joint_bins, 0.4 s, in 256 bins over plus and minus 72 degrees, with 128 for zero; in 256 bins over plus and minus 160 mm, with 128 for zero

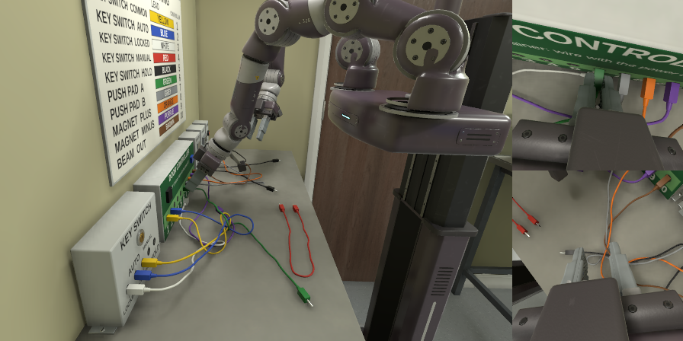R joints 36 33 29 117 -99 -36 4, 350 -244 171, 28 51 -81, 86 -50 -2, 31. L joints -36 67 17 78 62 -23 -29, 531 -61 62, 58 1 -82, 0 -100 -1, 11. Torso joints 883. Base. Camera 364 727 419, -2 -93 -36, -100 1 4

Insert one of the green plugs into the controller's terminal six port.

128 128 128 128 128 128 128 83 129 130 126 127 130 129 125 0 128 128 128 128
